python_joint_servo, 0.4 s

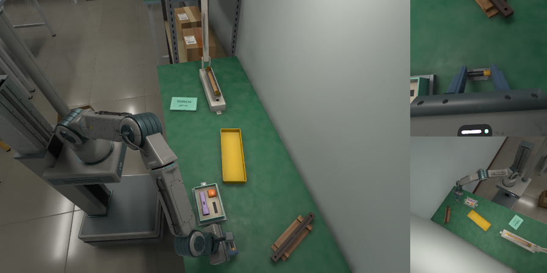R joints 26 60 -34 79 88 55 70, 629 -417 29, 65 10 -76, 16 -99 1, 43. Torso joints 495. Base. Camera 520 -583 888, 4 61 -79, 100 -6 0
arm.servo_j([0.455, 1.045, -0.589, 1.379, 1.541, 0.966, 1.222])
arm.gripper.move(0.043)
torso.move(0.495)
base.move(0.000, 0.000, 0.000)

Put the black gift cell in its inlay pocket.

arm.servo_j([0.434, 0.996, -0.594, 1.435, 1.531, 0.962, 1.216])
arm.gripper.move(0.041)
